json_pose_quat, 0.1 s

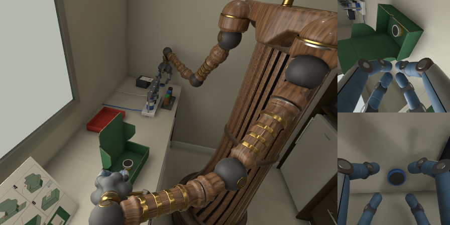R 195 -919 82, -1 -13 -99, 29 -95 12, 82, tips 0 -51 179, 51 0 179, 0 51 179, -50 0 178. L 756 193 196, -12 -81 -57, -61 52 -60, 16, tips 0 18 179, 17 0 179, 0 -17 178, -17 0 179. Base. Camera 776 678 846, -33 -76 -56, -94 32 12
{"right": {"position": [0.195, -0.919, 0.082], "rotation": [0.062, 0.987, 0.144, -0.016], "gripper": 0.082, "thumb": [0.000, -0.051, 0.179], "index": [0.051, 0.000, 0.179], "middle": [0.000, 0.051, 0.179], "ring": [-0.050, 0.000, 0.178]}, "left": {"position": [0.756, 0.193, 0.196], "rotation": [0.201, 0.259, -0.848, 0.416], "gripper": 0.016, "thumb": [0.000, 0.018, 0.179], "index": [0.017, 0.000, 0.179], "middle": [0.000, -0.017, 0.178], "ring": [-0.017, 0.000, 0.179]}, "base": [0.000, 0.000, 0.000]}

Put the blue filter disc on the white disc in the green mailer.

{"right": {"position": [0.196, -0.921, 0.078], "rotation": [0.060, 0.988, 0.144, -0.015], "gripper": 0.077, "thumb": [0.000, -0.048, 0.178], "index": [0.048, 0.000, 0.178], "middle": [0.000, 0.048, 0.178], "ring": [-0.048, 0.000, 0.178]}, "left": {"rotation": [0.201, 0.259, -0.848, 0.417], "index": [0.017, 0.000, 0.178], "ring": [-0.018, 0.000, 0.179]}}
